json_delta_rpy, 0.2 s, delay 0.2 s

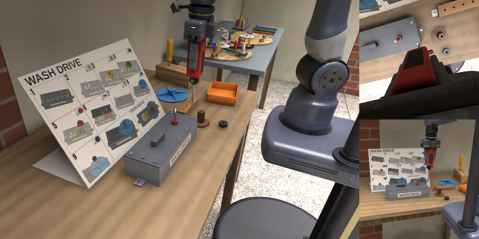R 399 162 251, 2 0 -100, 3 -100 1, 42. Base. Camera 154 855 493, 33 -79 -51, -91 -41 4

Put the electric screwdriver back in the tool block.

{"arm": {"position": {"x": 22.3, "y": -42.9, "z": 1.9}, "rotation": {"roll": 0.1, "pitch": 0.1, "yaw": -1.8}, "grip": 0.29}}
